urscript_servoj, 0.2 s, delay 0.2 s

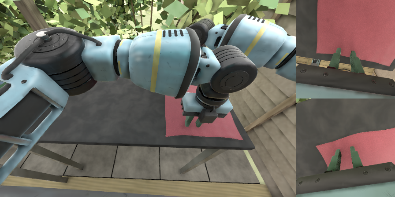R joints 131 24 -95 77 96 -90 52, 608 -140 889, 2 -1 -100, -1 -100 1, 26. L joints 132 -9 -92 85 100 -87 93, 407 -138 889, -1 0 -100, -1 -100 0, 26. Torso joints 321. Base. Head 3 49. Camera 220 4 1219, 66 3 -75, 5 -100 0
servoj([2.2785, 0.4262, -1.6589, 1.3398, 1.6803, -1.5642, 0.9148]) # right
rq_move(195) # right
servoj([2.3110, -0.1593, -1.6099, 1.4804, 1.7497, -1.5221, 1.6182]) # left
rq_move(194) # left
set_torso([0.321])
set_base([0.000, 0.000, 0.0000])
set_head([0.0492, 0.8497])

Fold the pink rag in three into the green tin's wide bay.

servoj([2.2302, 0.4247, -1.6685, 1.3313, 1.6521, -1.5318, 0.9078]) # right
servoj([2.2625, -0.1643, -1.6488, 1.4824, 1.7027, -1.4855, 1.6203]) # left
set_head([0.0476, 0.8494])
